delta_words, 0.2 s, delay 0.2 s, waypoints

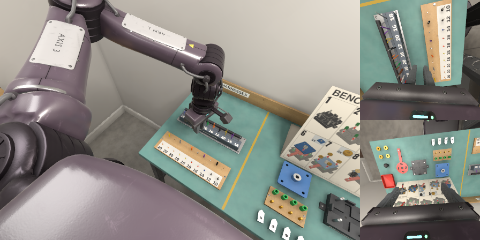R 533 319 74, 0 100 0, -82 0 57, 110. L 69 536 345, 0 100 0, -75 0 -66, 17. Base. Head 35 54. Camera 641, 0 81 58, 100 0 0

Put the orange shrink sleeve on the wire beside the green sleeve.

R near 1 tipaway 0 L left 25 down 60 near 40 cw 1 B500500500 E499500
